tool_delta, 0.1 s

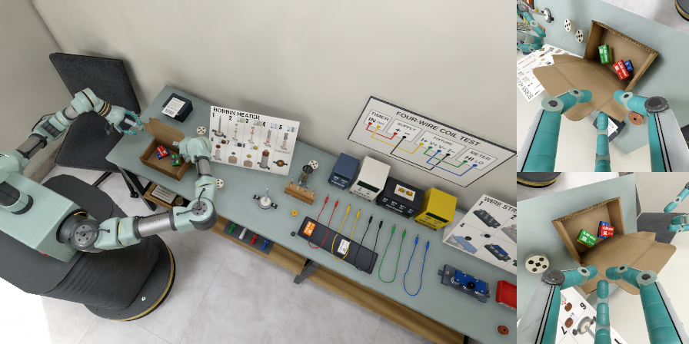R -282 1227 739, -44 78 44, -12 -54 83, 14, tips 0 -18 143, 12 7 142, -12 7 142. L -496 1218 839, 62 78 -1, -68 54 -49, 38, tips 0 27 147, 23 -13 147, -23 -14 147. Base. Camera 1442, 4 89 46, 100 -5 0

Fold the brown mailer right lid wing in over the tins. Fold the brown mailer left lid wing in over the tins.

R485501491502504467517t500494503i508505504m492505504 L477498491497506536495t500495499i496502498m505503498 B500500500
